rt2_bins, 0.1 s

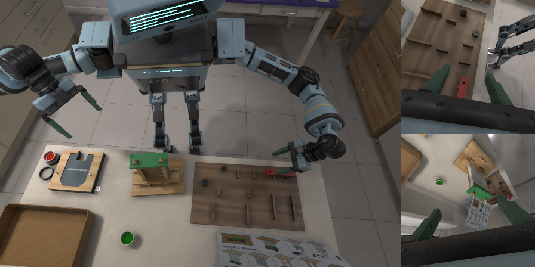R 397 -255 387, 34 44 -83, -80 60 -1, 110. L 486 409 144, -8 -64 -77, -99 12 0, 70. Base. Camera 814 67 973, -51 5 -86, 8 100 1

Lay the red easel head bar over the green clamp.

0 128 128 128 128 128 128 0 128 141 123 128 128 128 93 128 128 128
